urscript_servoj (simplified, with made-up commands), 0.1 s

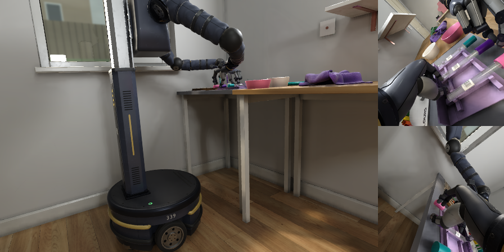R joints 43 40 -66 97 110 -44 -81, 458 -14 818, 15 45 -88, -21 88 42, 32, tips 24 24 124, 24 71 126, 6 71 126, -10 41 66, -21 39 59. L joints 50 19 -52 62 94 -57 -67, 614 16 806, 10 -29 -95, -13 95 -30, 8, tips 15 -31 125, 15 -64 126, 6 -44 74, -10 -40 66, -21 -39 59. Torso joints 673. Base. Camera -304 -1181 807, 41 89 -17, 90 -43 -6
right: servoj([0.7483, 0.6916, -1.1435, 1.6906, 1.9174, -0.7663, -1.4123])
right: rq_move(169)
right: set_thumb([0.024, 0.024, 0.124])
right: set_index([0.024, 0.071, 0.126])
right: set_middle([0.006, 0.071, 0.126])
right: set_ring([-0.010, 0.041, 0.066])
right: set_little([-0.021, 0.039, 0.059])
left: servoj([0.8758, 0.3307, -0.9100, 1.0811, 1.6393, -0.9908, -1.1757])
left: rq_move(234)
left: set_thumb([0.015, -0.031, 0.125])
left: set_index([0.015, -0.064, 0.126])
left: set_middle([0.006, -0.044, 0.074])
left: set_ring([-0.010, -0.040, 0.066])
left: set_little([-0.021, -0.039, 0.059])
set_torso([0.673])
set_base([0.000, 0.000, 0.0000])

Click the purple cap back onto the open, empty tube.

right: servoj([0.7703, 0.6573, -1.1266, 1.6218, 1.9373, -0.7983, -1.4441])
right: rq_move(164)
right: set_thumb([0.013, 0.023, 0.124])
right: set_middle([0.006, 0.072, 0.126])
right: set_ring([-0.010, 0.041, 0.065])
right: set_little([-0.021, 0.040, 0.059])
left: servoj([0.8655, 0.3485, -0.9492, 1.1195, 1.6537, -0.9657, -1.1579])
left: rq_move(237)
left: set_index([0.016, -0.063, 0.126])
set_base([0.000, 0.000, 0.0004])
